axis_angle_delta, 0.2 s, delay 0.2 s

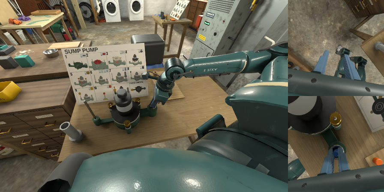R 357 -247 82, 18 23 -96, 80 -60 1, 12. L 339 392 265, 0 0 -100, 29 -96 0, 36. Base. Head -31 47. Camera 97 -41 486, 59 -35 -73, -51 -86 0

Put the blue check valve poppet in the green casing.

right position: 0.0 0.0 -0.3; rotation: -0.35 0.84 -0.41 0.1; gripper: 2.7
left position: 0.0 0.0 0.0
base: 0.0 0.0 0.0
